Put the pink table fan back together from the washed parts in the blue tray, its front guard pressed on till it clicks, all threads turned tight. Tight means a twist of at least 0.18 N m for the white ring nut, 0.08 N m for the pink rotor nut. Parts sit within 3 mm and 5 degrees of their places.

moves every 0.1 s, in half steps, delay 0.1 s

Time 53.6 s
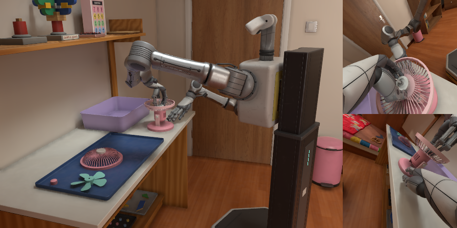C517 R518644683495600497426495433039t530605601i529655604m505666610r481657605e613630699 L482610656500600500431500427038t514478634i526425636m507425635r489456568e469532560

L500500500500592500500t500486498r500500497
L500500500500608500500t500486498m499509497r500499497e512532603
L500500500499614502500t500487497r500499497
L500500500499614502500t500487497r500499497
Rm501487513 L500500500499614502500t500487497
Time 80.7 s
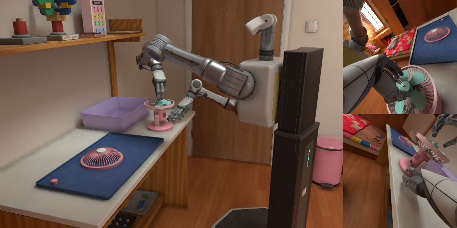C517 R518644683495600497426495433039t530605601i529655604m505666610r481657605e613630699 L478595650500600497459503591046t513481634i525419635m507419635r489457567e484523597

L435490387528434519500r500500504e447462337
L435498383538430526500e458464311
L438500385545430533500
L440502386548432536500
L442506387547434535500
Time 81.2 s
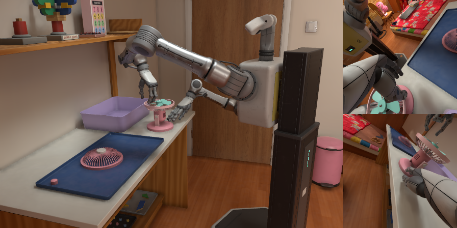C517 R518644683495600497426495433039t530605601i529655604m505665610r481657605e613630699 L462594625473594521421466552043t514479634i525420635m507419635r489457571e476514547

L441508389544436531500
L438508392542438524500
L437508394537440513500
L434506394532440503500
L433506396528442498500
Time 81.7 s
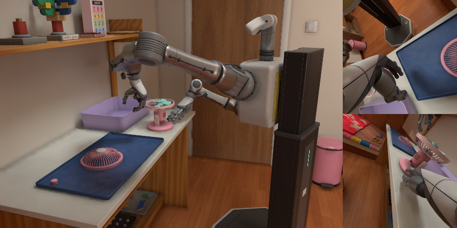C517 R518644683495600497426495433039t530605601i529655604m504665610r481657605e613630699 L442595593439575526421442480043t514479634i525420635m507420635r489457571e486523504

L432504397528442495500
L433506396529442493500
L433510396529442493500
Rm500488512 L435516397529442496500
L434518399529442496500
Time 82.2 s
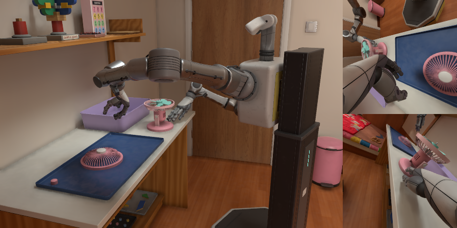C517 R518644683495600497426495433039t530605601i529655604m505665610r481657605e613630699 L426598568434574513439457433043t514479634i525420635m507420635r489457571e498533484

L434520399530442489500
L432520397529442479500
L429520398529440469500
Rm501488512 L427520398528436459500
L424520399526434452500
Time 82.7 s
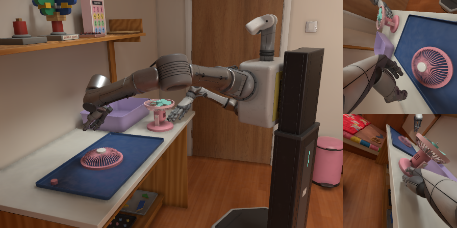C517 R518644683495600497426495433039t530605601i529655604m505665610r481657605e613630699 L408604540446584499480487403043t514479634i525420635m507420635r489457571e500535481

L424522399524434448500
L426532403521432449500e431532562
L430548408517428454500e428556562
L436570413514426461500e437580553
L444580423508428474500e450586541
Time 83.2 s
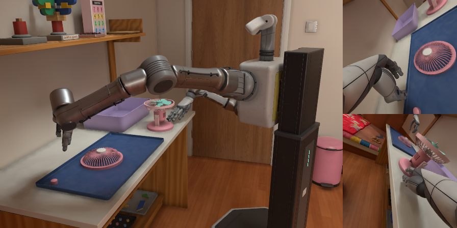C517 R518644683495600497426495433039t530605601i529655604m505665610r481657605e613630699 L391613514490600499540503408043t514479634i525420635m507420635r489457571e484545495

Rm500488511 L460582441503442485500e468576529
Rm499489511 L475574466501464496500
L489554488498482499500
L498528499497494501500
hold
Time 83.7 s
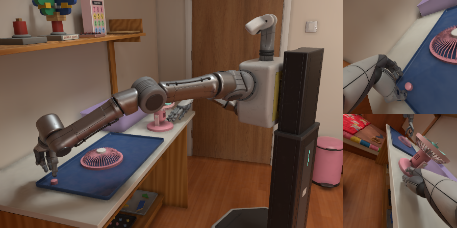C517 R518644683495600497426495433039t530605601i529655604m505665610r481657605e613630699 L383631502501600500570500429043t514479634i525420635m507420635r489457571e480558500

hold
hold
hold
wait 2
L503498502
L504498505
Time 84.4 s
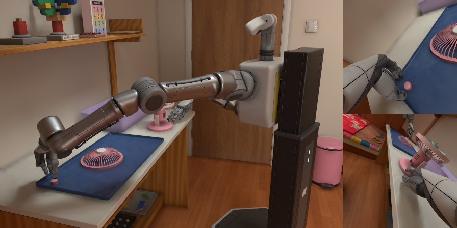C517 R518644683495600497426495433039t530605601i529655604m505666610r481657605e613630699 L383631503500600500570500428043t514479634i525420635m507420635r489457571e480557499

L504496505
hold
hold
L504502501t500501500
L504518501t500497500i500504500m500504500
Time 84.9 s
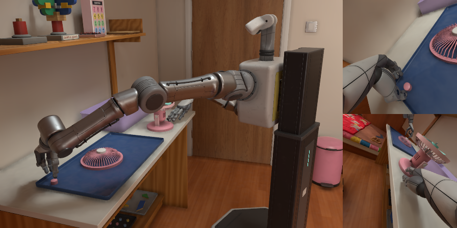C517 R518644683495600497426495433039t530605601i529655604m505666610r481657605e613630699 L383631503500600500570500428043t514479634i525420635m507420635r489457571e480556499

L504534501t501496500i500505500m500505500
L503540502m500505500
L503532502t500497500i500502500
Rm500489511 L504516501t500499500
Lt500494499i500504499m500504499r500500498
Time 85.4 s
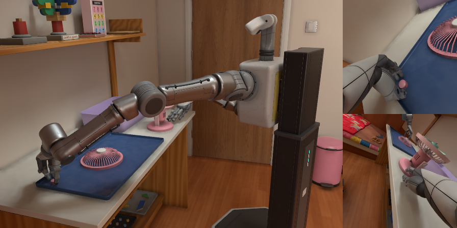C517 R518644683495600497426495433039t530605601i529655604m505666610r481657605e613630699 L384639503500600500570500428034t514475634i525425635m507425635r489457571e479561500

Lt500499500i501500500m500500499r499500500
Lt500498500i500501500m500501500r500500501
Lt500502501m500501501r500500501
L502498501t500498501i500504501m500504501
Lt501496500i500504500m500505500
Lt501495500i500505500m500506500
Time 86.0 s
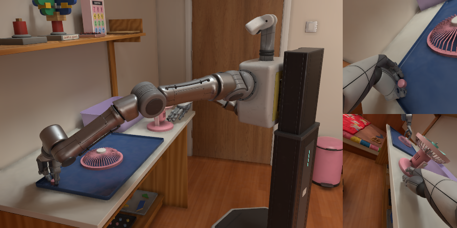C517 R518644683495600497426495433039t530605601i529655604m505666610r481657605e613630699 L384639503500600500570500428027t515472634i526428636m507429636r489457571e479561500

Lt501495500i500506500m500506500
Lt500499500i500505500m500502500
Lt500501500m500500499
Rm499488510 Lt501492498i499503499m500504498r500500499
Lt502485496i499505498m500507497r500500497
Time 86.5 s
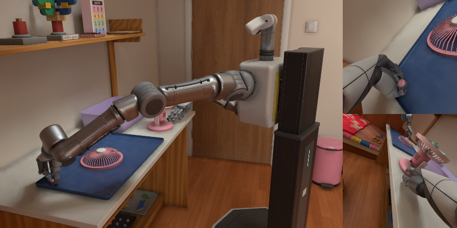C517 R518644683495600497426495433039t530605601i529655604m505666610r481657605e613630699 L384639503500600500570500428021t515471635i526434636m507433635r489457571e479561500

Lt501485496r500500497
Rm500487512 L502494501t501487497r500500497
Rm500488511 L502472501t501488497i499506498m499507498r500500497
Rm500489511 L503448502t501488497r500500497
L504432501t501487496r500500497
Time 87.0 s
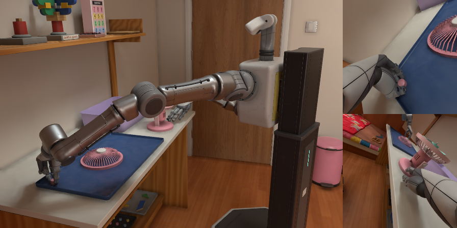C517 R518644683496600497426495433039t530605601i529655604m505665609r481657605e613630699 L384636503500600500570500428018t515468634i526434635m507434635r489457566e480558499

L503432499t501488497r500499497
L503456499t501488497r500499497
Rm500489512 Lt501488497r500499497
Lt501488497r500499498
Rm500488513 Lt501488497
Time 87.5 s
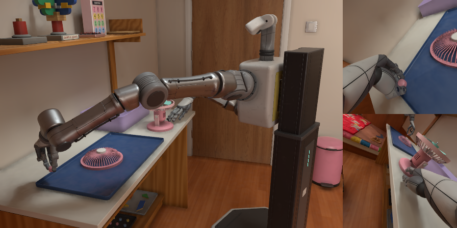C517 R518644683496600497426495433039t530605601i529655604m505666609r481657605e613630699 L384625503500600500570500428018t515468634i526434635m507434636r489455562e481553498

Rm500489512 Lt501488497r500498499
Lt501488497
Lt501488497
Rm500490511 Lt501488497
Rm500490510 L503496499t501488497
Rm499491510 Lt501488497
Rm499491509 Lt501488497
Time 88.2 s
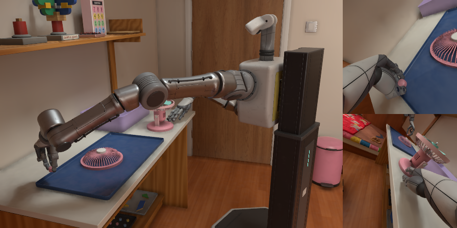C517 R518644683495600497426495433039t530605601i529655604m505666610r481657605e613630699 L384625503500600500570500428018t515468634i526434635m507434636r489453560e481553498

Rm499490510 Lt500488497
Rm499489511 L506484509500502500500t500488497
Rm500491509 L512456521500506500500t500488497
Rm500492508 L527430543497512501500t500488497
Rm500492507 L545416565494520505500t500487497m500507497
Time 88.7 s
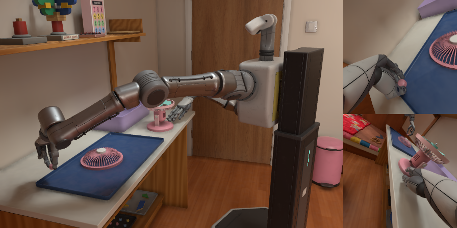C517 R518644683495600497426494433038t530605601i529655604m505663613r481657605e613630699 L386618507500600499567499426018t515469634i526434635m507435636r489453560e484546495

Rm499492506 L559422584488526511500t501485496i499506498m500508496
Rm499493505 L567434597482528519500t501483495i499507498m500509496
Rm499494505 L572454608477528526500t501482495
Rm500493506 L577468611474528531500t501482495
Rm500493506 L579478615473528535500t501482495
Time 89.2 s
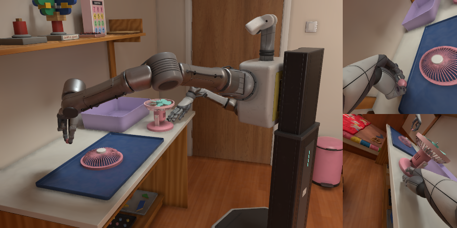C517 R518645683496600497426495433040t530605601i529655604m504666609r481657605e613630699 L400604529482597485550496414017t515468634i526434635m507435635r489453560e498534483

L580482616473528535500t501483495
Rm500492509 L580484613477528533500t501483495
L577482611482528526500t501483495
Rm500491510 L575482610488526518500t501483495
Rm500491510 L573484609493526510500t501483495
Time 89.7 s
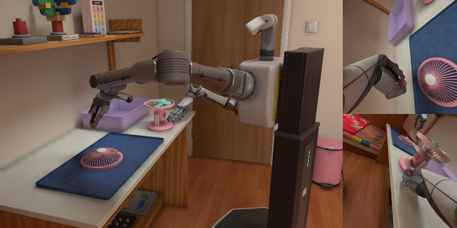C517 R518645683496600497426495433040t530605601i529655604m505667608r481657605e613630699 L421598560448582475528488405017t515468634i526434635m507435635r489453560e500531482

Rm500491510 L572486608498528503500t501483495
Rm500491511 L573488606498528499500t501483495
Rm500492509 L573488606499528497500t501483495e462492544
Rm500490511 L573490606501526496500t501483495
L572488608503528492500t501483495
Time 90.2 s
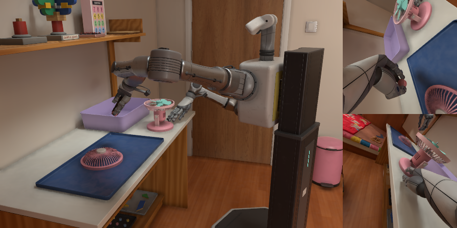C517 R518645683496600497426495433040t530605601i529655604m505666609r481657605e613630699 L437595586443581486506487401017t515468634i526434635m507435635r489453560e492530492

L570494606504528481500t501483495
L566492606503528471500t501483495
L564492607504526462500t501483495
L564492607502526455500t501483495
Rm500490511 L562492608498528453500t501483495e448510600
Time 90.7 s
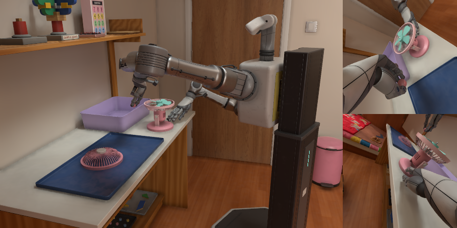C517 R518644683496600497426495433040t530605601i529655604m505666609r481657605e613630699 L455594615461592499480491402017t515468634i526434635m507435635r489453560e479529511

L562492611497528454500t501483495e450516611
L562494611495526458500t501483495e454522619
L565498610495526465500t501483495e463526625
L566498609496526478500t501483495
L559504594498524489500t501483495
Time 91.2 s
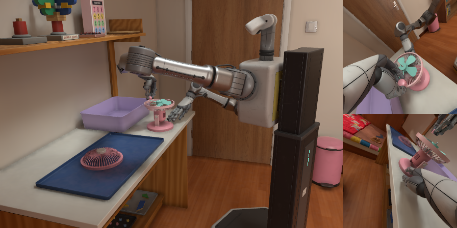C517 R518644683495600497426495433040t530605601i529655604m505666610r481657605e613630699 L473593643497600499455498411017t515468634i526434635m507435635r489453560e469533541

Rm499489510 L546516568501516496500t501483495
L527520538501510498500t501483495
L510510514t501483495
Lt501483495
Lt501483495
